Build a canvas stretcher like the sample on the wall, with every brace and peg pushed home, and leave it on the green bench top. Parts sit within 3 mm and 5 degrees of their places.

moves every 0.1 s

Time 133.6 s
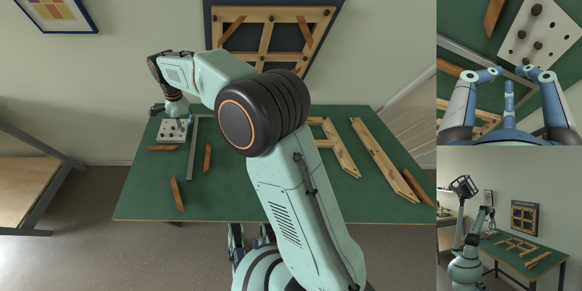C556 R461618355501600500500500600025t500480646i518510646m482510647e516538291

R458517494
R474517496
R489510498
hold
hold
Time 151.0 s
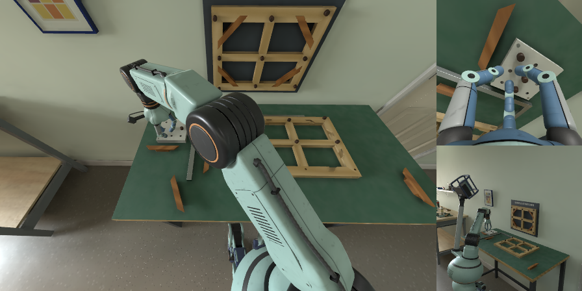C556 R443622352501600499500501600024t500480647i517510646m483510647e506547291

R472510508
R486506505
hold
hold
hold
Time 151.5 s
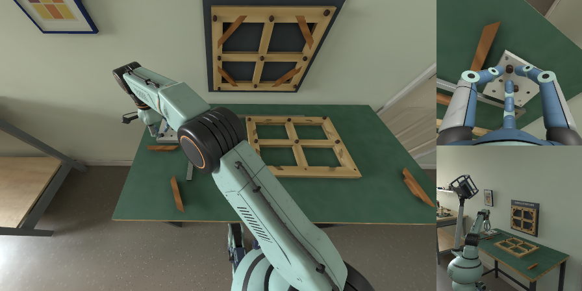C556 R438624353500600500500500600024t500480647i517510646m483510647e500556293

R500506500
R500511501
R500512501
R500510500t500505500i496498500m504497500
R500506500
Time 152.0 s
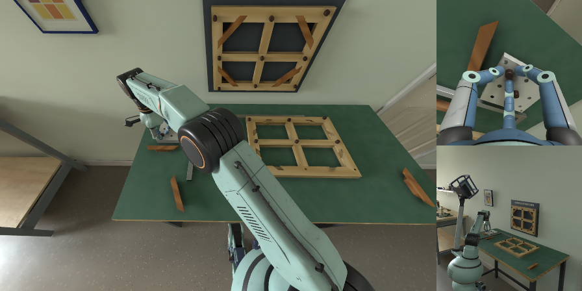C556 R438629353500600500500500600020t500483647i516509647m484509647e500557294

Rt500505500i496498500m504497500
Rt500504500i496498500m504498500
R500501500t500503499i496498498m504498498
Rt500508496i490494494m510494494
R500499500t500512493i485491490m515491490
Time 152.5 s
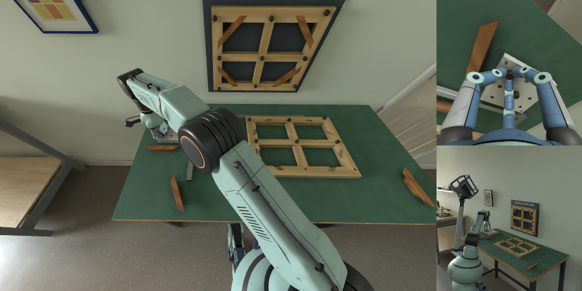C556 R438629353500600500500500600011t500487646i512507646m488506646e500557294

R500488500
R501475500
R506472498
R515474494
R531483487
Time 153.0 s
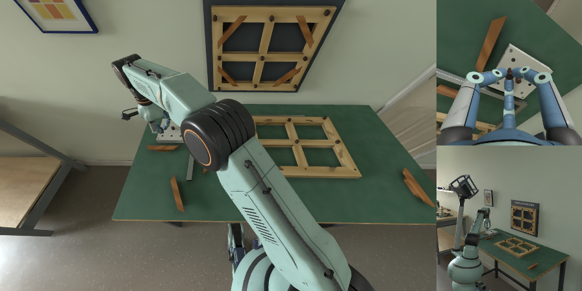C556 R442617352500600500500500600011t500487646i512507645m488506645e503550292

R547490480
R556495476
R558498475
R558500475
R558500475
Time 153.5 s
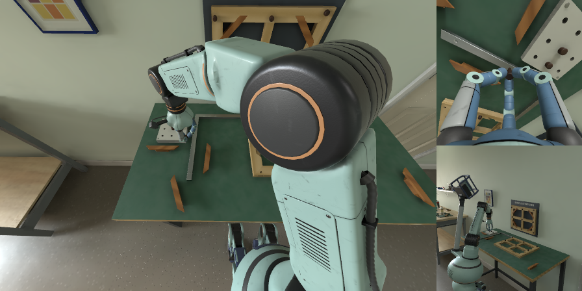C556 R473616339499600501500499600011t500487646i512507645m488506645e525524280

R558500475
R558500476
R558499476
R557499476
R557500475
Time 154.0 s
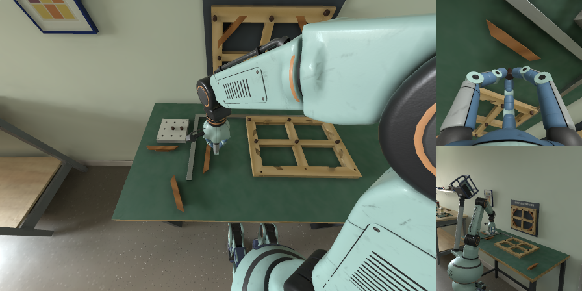C556 R504616326499600501500499600011t500487646i512507645m488506645e544510265

R559500475
R559499475
R558500476
R556506477
R550512479
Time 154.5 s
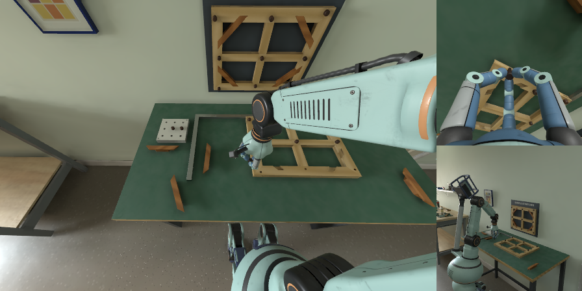C556 R535618312499600501501499600011t500487646i512507645m488506645e555504247

R537515485
R524515491i487490492m514493492
R512510496
hold
hold
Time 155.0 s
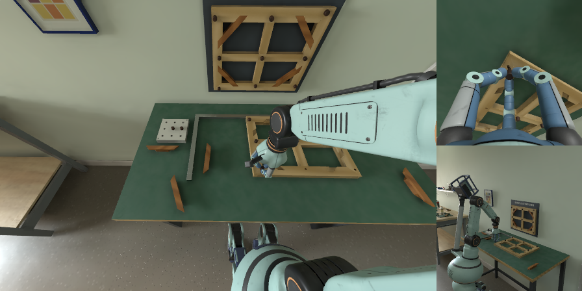C556 R544623309499600500501500600011t500487646i512507645m489506645e556504244

R500500500
R501501500
R502505499
R502510499
R501512499
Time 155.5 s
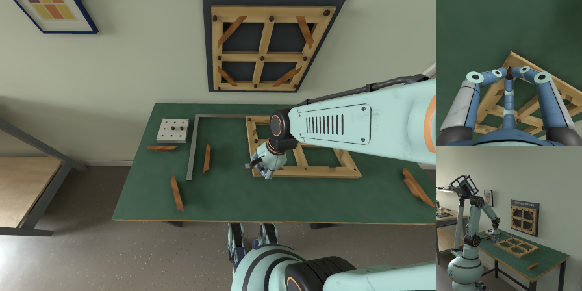C556 R545626308500600500501500600011t500487646i512507645m489506645e556504245

R501512499
R500510499
R500508499t500509495i490493494m511495494
R500505499t500503498i496498498m504498498
R500501499t500499500i501500500m499500500
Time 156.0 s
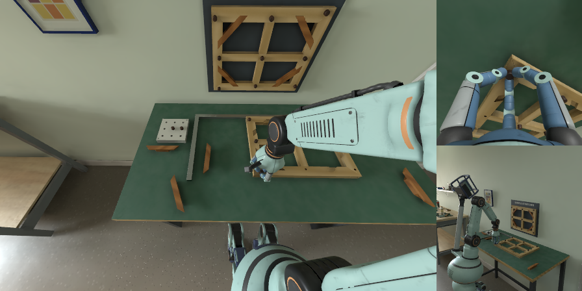C556 R545630308500600500501500600012t500486646i513507646m488507646e555505249

Rt500497500i503501500m497501500
R500496500t500495500i504502500m496502500
R500486500t500491500i507504500m493505500
R499477501t500497501i502502501m497502501
R493475504
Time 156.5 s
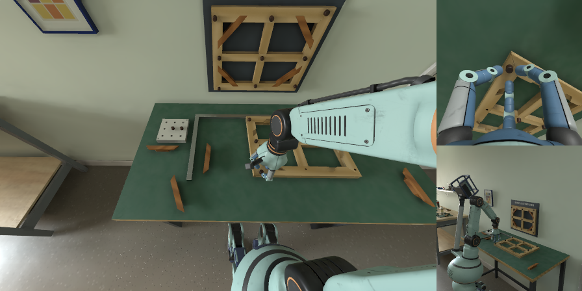C556 R544623308500600501501499600026t500479646i518510646m482510646e556504244

R484478510
R469486518
R456493526
R450498530
R448500531
